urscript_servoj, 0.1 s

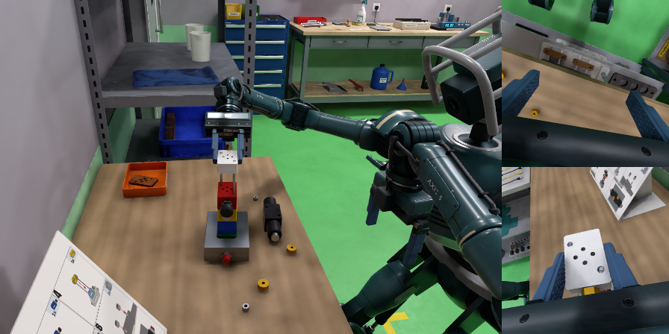R joints 86 56 -60 84 -53 72 -44, 539 -198 247, 23 83 -50, 96 -27 0, 46. L joints 105 32 -68 124 118 -106 98, 290 94 188, 0 0 -100, 0 100 0, 110. Torso joints 251. Base. Camera 734 556 646, -28 -83 -48, -95 30 3
servoj([1.4947, 0.9693, -1.0477, 1.4708, -0.9328, 1.2623, -0.7748]) # right
rq_move(149) # right
servoj([1.8244, 0.5641, -1.1922, 2.1602, 2.0529, -1.8575, 1.7089]) # left
rq_move(0) # left
set_torso([0.251])
set_base([0.000, 0.000, 0.0000])

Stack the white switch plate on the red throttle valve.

servoj([1.4152, 0.9936, -1.0510, 1.5116, -0.9360, 1.2068, -0.8217]) # right
rq_move(172) # right
servoj([1.8242, 0.5655, -1.1916, 2.1620, 2.0533, -1.8572, 1.7093]) # left
set_base([0.000, 0.000, 0.0002])
